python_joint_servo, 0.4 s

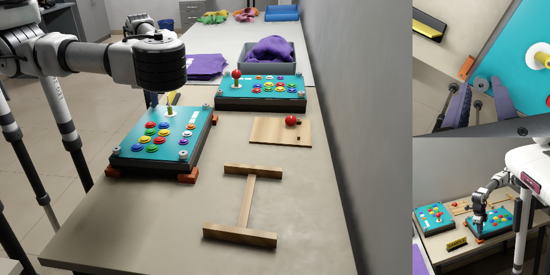R joints 7 88 -92 140 -92 91 79, 387 276 81, 1 -1 -100, 80 -59 1, 28. Torso joints 616. Base. Camera 881 -501 480, -32 79 -52, 94 34 -7
arm.servo_j([0.129, 1.538, -1.599, 2.441, -1.613, 1.593, 1.377])
arm.gripper.move(0.028)
torso.move(0.616)
base.move(0.000, 0.000, 0.000)

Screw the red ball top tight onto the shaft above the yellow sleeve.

arm.servo_j([0.205, 1.586, -1.468, 2.320, -1.493, 1.649, 1.143])
torso.move(0.618)
